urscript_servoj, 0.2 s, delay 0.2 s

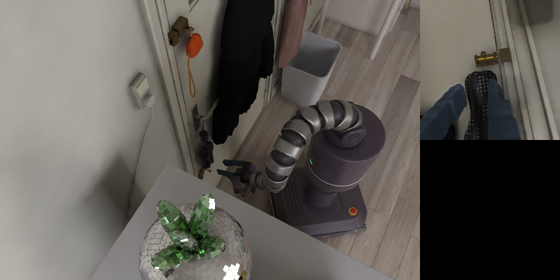R joints -4 29 -24 27 77 -20 20, 565 -54 621, 67 -52 -53, 60 80 -2, 40. Torso joints 155. Camera 615 795 2515, -1 -48 -88, -99 12 -6
servoj([-0.0617, 0.5125, -0.4177, 0.4778, 1.3525, -0.3415, 0.3553])
rq_move(167)
set_torso([0.155])

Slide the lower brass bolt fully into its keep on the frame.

servoj([-0.0064, 0.5370, -0.4017, 0.4618, 1.2891, -0.3682, 0.3337])
